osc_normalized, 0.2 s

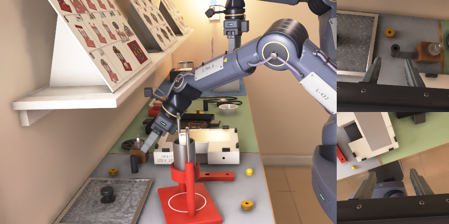R 402 -251 317, 0 0 -100, -26 -97 0, 64. L 675 -6 94, 61 1 -79, 1 -100 -1, 44. Base. Camera 430 1012 500, 16 -95 -28, -99 -15 -7

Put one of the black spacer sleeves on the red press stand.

[0.000, 0.000, 0.000, 0.000, 0.000, 0.000, -0.17, 0.081, -0.030, -0.049, 0.002, -0.008, -0.003, 0.20, 0.000, 0.000, 0.000]
